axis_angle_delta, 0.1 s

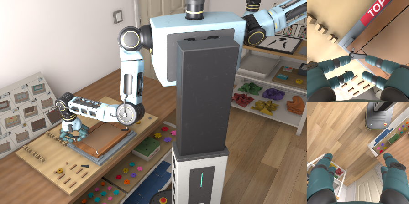R 341 -370 425, 0 0 -100, 0 100 0, 112, tips 19 -66 131, 19 66 131, -19 66 131, -19 -66 131. L 109 534 77, 0 -1 -100, 0 -100 1, 26, tips 19 21 110, 19 -21 108, -19 -16 107, -19 16 107. Base. Camera -881 272 904, 83 -10 -55, -14 -99 -4

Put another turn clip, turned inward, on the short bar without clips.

right position: 0.0 0.0 0.0; thumb: 0.0 0.0 0.0; index: 0.0 0.0 0.0; middle: 0.0 0.0 0.0; ring: 0.0 0.0 0.0
left position: 0.2 0.0 -0.3; rotation: 0.45 0.11 0.89 1.1; gripper: 1.1; thumb: 0.0 -0.3 -0.1; index: 0.0 0.5 -0.3; middle: 0.0 -0.1 0.0; ring: 0.0 0.1 0.0
base: 0.0 0.0 0.0
